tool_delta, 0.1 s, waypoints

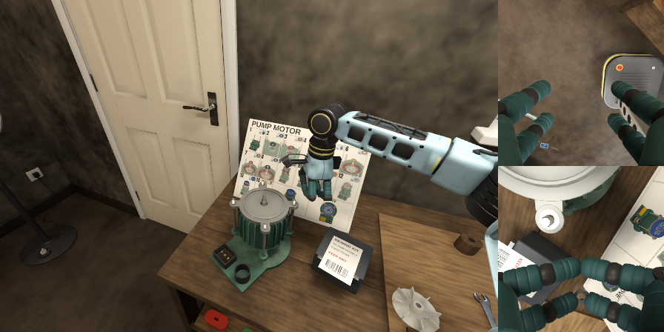R 171 404 444, 0 100 -1, -4 1 100, 0, tips 18 -7 108, 19 7 108, -19 10 109, -19 -10 109. L -455 336 35, 0 100 0, 96 0 29, 56, tips 19 36 131, 19 -36 131, -19 -37 131, -19 36 131. Base. Head -17 34. Camera 577, 0 57 82, 100 0 0

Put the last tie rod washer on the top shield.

R526514492499500525500t500501500i500499499m500498499r500503498 L500500500500500500499t500500500i500500500m500500500r500500500 B500500500 E496501
